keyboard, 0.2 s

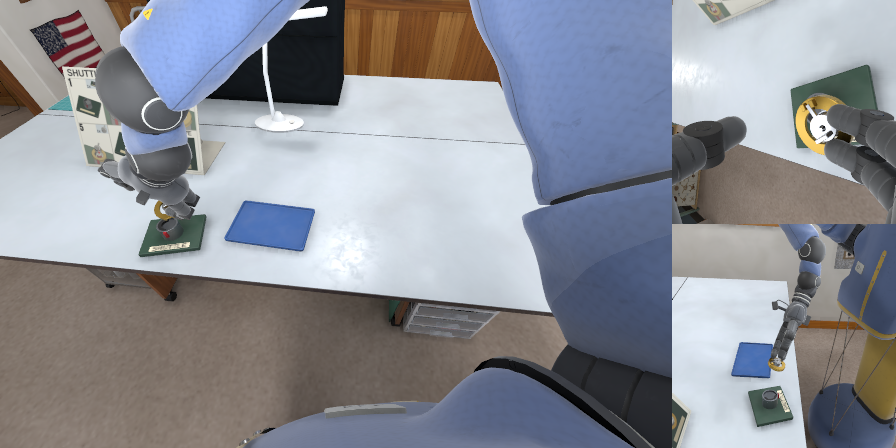R -398 424 437, -58 71 41, 76 64 -4, 64, tips 0 -42 167, 15 44 173, -15 46 170. Base. Camera 611, 0 77 64, 100 0 0

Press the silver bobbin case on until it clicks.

> x3 thumb 0 0 1 index 0 -1 -1 middle 0 -2 0
